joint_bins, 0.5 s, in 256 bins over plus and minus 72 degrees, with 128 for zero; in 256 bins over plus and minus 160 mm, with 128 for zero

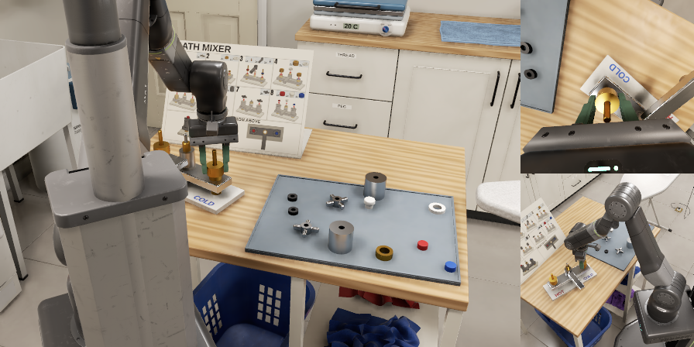R joints 33 40 94 0 47 162, 412 -311 88, 0 0 -100, 27 96 0, 40. Torso joints 481. Base. Camera -660 67 737, 78 -36 -51, -42 -91 0

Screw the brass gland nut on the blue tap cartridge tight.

128 128 128 128 128 40 127 128 128 128 128
